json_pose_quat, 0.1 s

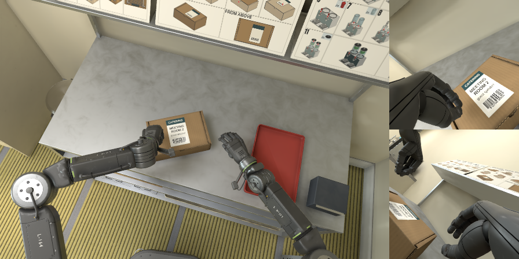R 629 -162 857, 54 45 -71, 54 46 71, 18, tips 12 24 105, 18 54 105, 4 54 105, -10 55 102, -23 56 92. L 602 63 877, 8 -15 -99, -98 -20 -5, 0, tips 13 -37 102, 18 -47 105, 3 -47 104, -10 -49 102, -23 -50 92. Base. Camera 256 -84 1829, 39 3 -92, 13 -99 2
{"right": {"position": [0.629, -0.162, 0.857], "rotation": [0.164, 0.387, 0.839, 0.345], "gripper": 0.018, "thumb": [0.012, 0.024, 0.105], "index": [0.018, 0.054, 0.105], "middle": [0.004, 0.054, 0.105], "ring": [-0.010, 0.055, 0.102], "little": [-0.023, 0.056, 0.092]}, "left": {"position": [0.602, 0.063, 0.877], "rotation": [0.031, 0.771, -0.631, 0.079], "gripper": 0.000, "thumb": [0.013, -0.037, 0.102], "index": [0.018, -0.047, 0.105], "middle": [0.003, -0.047, 0.104], "ring": [-0.010, -0.049, 0.102], "little": [-0.023, -0.050, 0.092]}, "base": [0.000, 0.000, 0.000]}

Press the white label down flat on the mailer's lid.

{"right": {"rotation": [0.163, 0.387, 0.839, 0.346], "thumb": [0.012, 0.024, 0.104], "ring": [-0.010, 0.054, 0.102]}, "left": {"position": [0.629, 0.009, 0.843], "rotation": [0.037, 0.815, -0.575, 0.060], "thumb": [0.013, -0.033, 0.104], "index": [0.017, -0.047, 0.105], "middle": [0.003, -0.048, 0.105], "ring": [-0.010, -0.048, 0.102]}}
